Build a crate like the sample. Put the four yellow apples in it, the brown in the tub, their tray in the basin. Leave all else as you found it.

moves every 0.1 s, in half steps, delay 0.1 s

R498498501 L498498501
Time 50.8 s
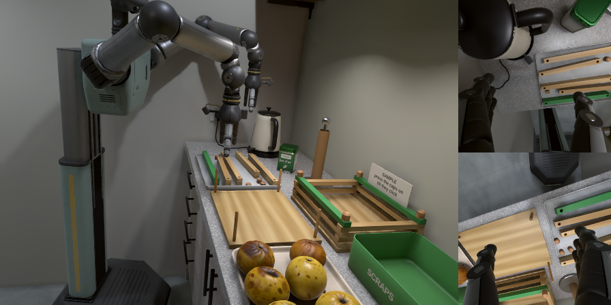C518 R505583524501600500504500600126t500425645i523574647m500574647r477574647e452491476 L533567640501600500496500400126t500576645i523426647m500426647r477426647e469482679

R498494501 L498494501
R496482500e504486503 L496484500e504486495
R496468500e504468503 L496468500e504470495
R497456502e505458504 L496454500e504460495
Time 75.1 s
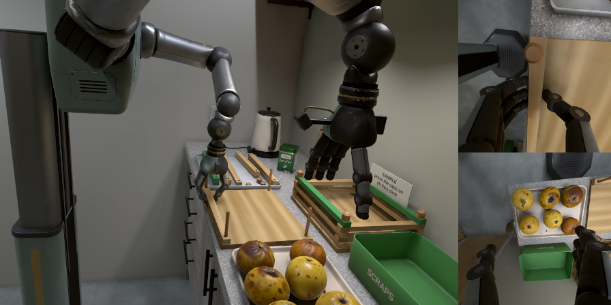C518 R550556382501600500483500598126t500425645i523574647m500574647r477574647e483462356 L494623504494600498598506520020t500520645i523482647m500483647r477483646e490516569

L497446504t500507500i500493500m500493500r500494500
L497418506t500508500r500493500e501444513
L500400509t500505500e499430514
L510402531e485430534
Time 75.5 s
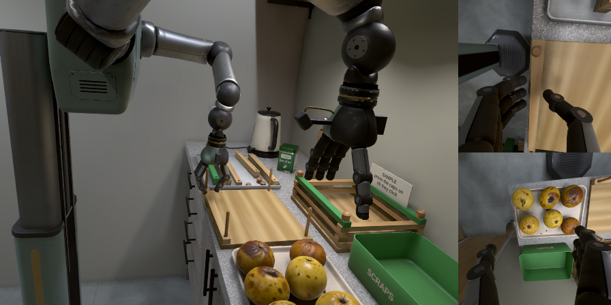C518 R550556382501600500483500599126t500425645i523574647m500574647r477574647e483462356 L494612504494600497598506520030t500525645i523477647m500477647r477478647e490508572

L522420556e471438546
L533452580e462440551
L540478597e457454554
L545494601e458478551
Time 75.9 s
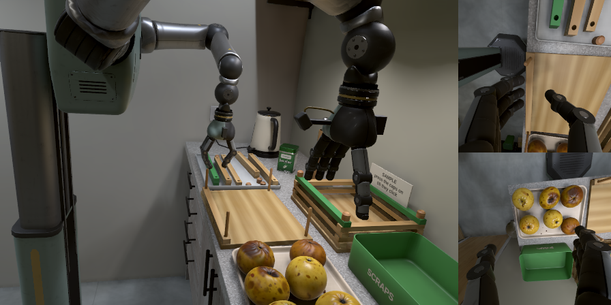C518 R550556382501600500483500599126t500425645i523574647m500574647r477574647e483463356 L499595515494600498598506520034t500527645i523475647m500475647r477475647e485494581

L545500601
L545502601
L545502601
L545502601502498499500
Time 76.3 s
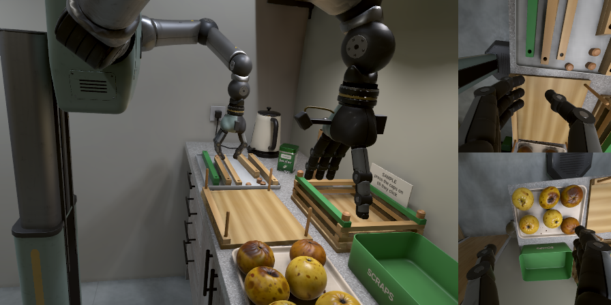C518 R550556382501600500483500599126t500425645i523574647m500574647r477574647e483462356 L509594537494600497598507520034t500527645i523475647m500475647r477475647e475491593

L546502603
L546502603502500499500
L546502603
L545502601
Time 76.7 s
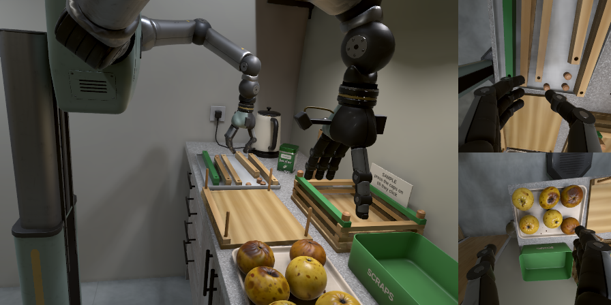C518 R550556382501600500483500599126t500425645i523574647m500574647r477574647e483462356 L518595556494600497598507521034t500527645i523475647m500475647r477475647e469491598

L545502601
L543506602
L544512599
L540530592
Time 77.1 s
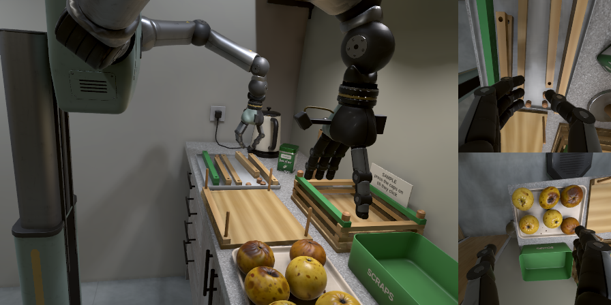C518 R550556382501600500483500598126t500425645i523574647m500574647r477574647e483462356 L530596582494600497598507521034t500527645i523475647m500475647r477475647e469492599

L541546585502498499500
L534556577
L532558569e549568448
L524558555e543578442
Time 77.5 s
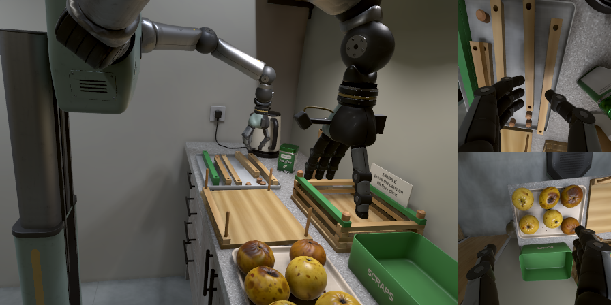C518 R550556382501600500483500599126t500425645i523574647m500574647r477574647e483462356 L539605601493600497597507522034t500527645i523475647m500475647r477475647e476500592

L515554540502500499500e542578435
L506536524
L502518512
L498506505
